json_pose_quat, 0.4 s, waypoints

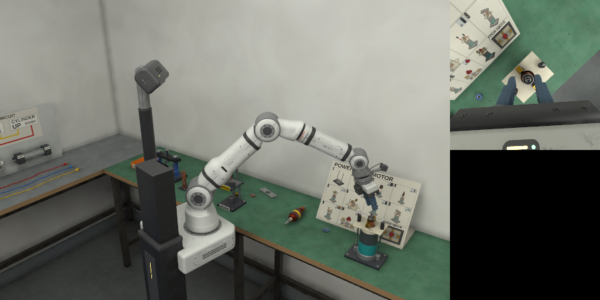R 557 -496 1055, 29 -20 -94, -49 -87 4, 33. Base. Camera -795 -1213 1899, 59 71 -38, 77 -64 -3
{"arm": {"position": [0.557, -0.496, 1.055], "rotation": [0.062, 0.952, -0.246, 0.168], "gripper": 0.033}, "base": [0.000, 0.000, 0.000]}

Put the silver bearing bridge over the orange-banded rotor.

{"arm": {"position": [0.567, -0.349, 1.029], "rotation": [0.070, 0.982, -0.079, 0.154]}}
